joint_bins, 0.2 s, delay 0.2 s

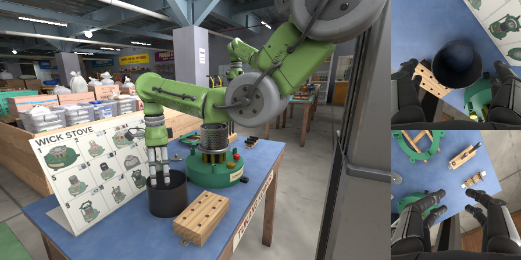R joints 42 -21 90 42 122 145 -155, 381 -473 1059, 0 0 -100, -57 -82 0, 37, tips 18 -27 147, 18 26 147, -18 27 146, -18 -27 147. L joints -7 -32 57 73 138 123 -83, 402 153 896, -1 -1 -100, 67 -74 0, 126, tips 19 80 143, 18 -79 143, -18 -79 144, -18 80 143. Torso joints 830. Base. Camera 8 566 1186, 51 -82 -28, -85 -52 -4

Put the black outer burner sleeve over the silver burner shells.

128 128 128 128 128 128 128 75 128 128 128 128 128 128 128 128 128 128 128 128 128 128 128 128 128 128 128 255 128 129 128 128 128 128 128 128 128 128 128 128 128 128 128 128
